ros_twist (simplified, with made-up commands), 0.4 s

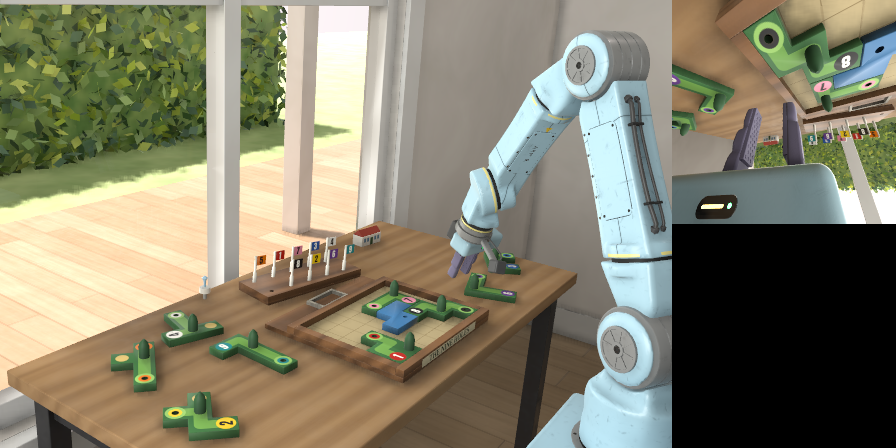R 467 -190 878, 33 -8 -94, 24 97 0, 27. Base. Camera -131 1047 1407, 56 -77 -31, -80 -60 5

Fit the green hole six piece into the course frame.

twist: {linear: {x: 0.023, y: -0.202, z: -0.047}, angular: {x: 0.01, y: 0.58, z: 0.94}}
gripper: {position: 0.027}
cmd_vel: {linear: {x: 0.000, y: 0.000}, angular: {z: 0.000}}
